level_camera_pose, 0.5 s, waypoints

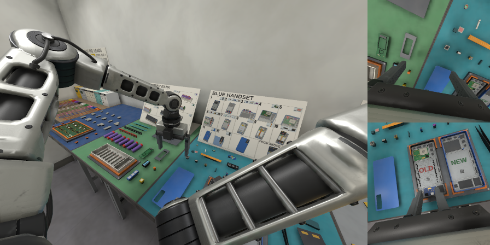R 51 378 167, 25 87 43, 86 0 -52, 30. L -45 336 407, 0 100 0, 93 0 -36, 110. Base. Camera 421, 0 46 89, 100 0 0
R513594292525587543586500448030 L489584352500600500593500464110 B500500500

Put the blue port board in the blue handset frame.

R513598292525587542586500448030
